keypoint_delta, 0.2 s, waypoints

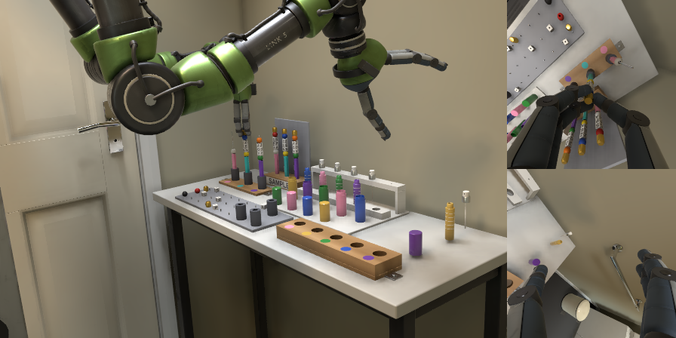R 267 116 927, 77 58 26, 61 -79 -5, 126, tips 0 -75 146, 12 74 147, -12 74 147. L -42 249 1497, 0 100 0, 15 0 99, 0, tips 0 9 144, 12 -8 146, -12 -3 145. Base. Camera 416, -2 24 97, 100 7 0

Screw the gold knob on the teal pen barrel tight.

R500500500i500500500m500500500 L500500499502499501499500502t500488494i500511495m500506496 B500500500
